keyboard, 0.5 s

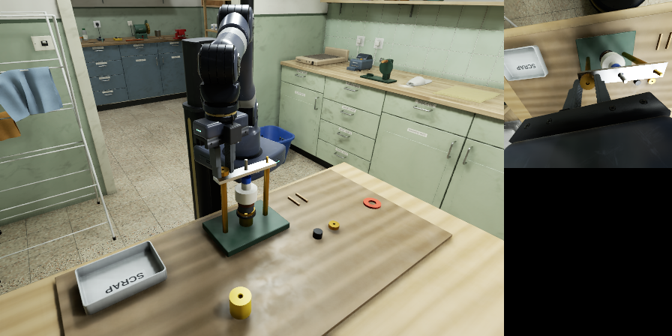R -60 330 593, 0 100 0, 72 0 70, 25. Base. Camera 1360, 0 48 88, 100 -1 0

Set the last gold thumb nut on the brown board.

> d1 r2 w1 q58 x8
